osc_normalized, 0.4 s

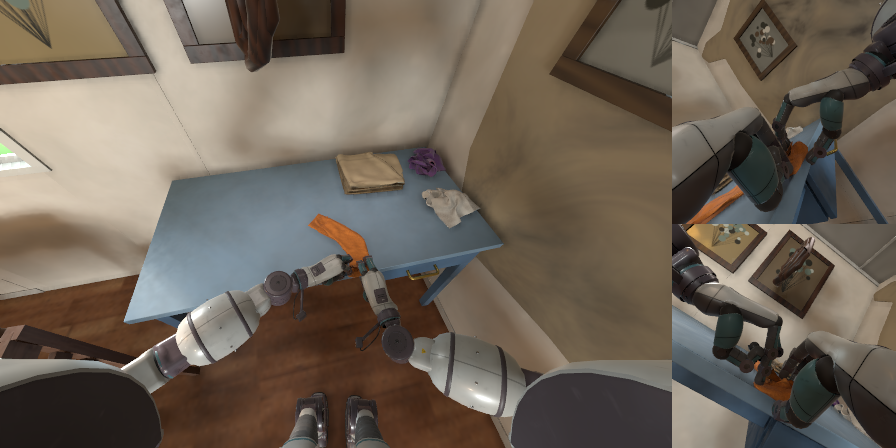R 447 -93 824, 74 16 -65, 64 14 76, 37, tips 21 30 153, 30 87 155, 6 87 155. L 457 -46 822, 34 -60 -72, -36 62 -69, 0, tips 30 -55 100, 28 -51 150, 8 -55 93. Base. Head 0 52. Camera 101 0 1542, 61 0 -79, 0 -100 0

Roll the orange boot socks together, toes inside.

[-0.004, -0.002, -0.072, 0.024, -0.105, 0.003, 0.33, 0.000, 0.000, 0.000, 0.000, 0.000, 0.000, 0.000, 0.000, 0.000, 0.000, 0.000, 0.000, 0.000, 0.000, 0.000, 1.00, 0.000, 0.000, 0.000, 0.000, 0.000, 0.000, 0.000, 0.000, 0.000, 0.000, 0.000, 0.000, 0.000, 0.000]
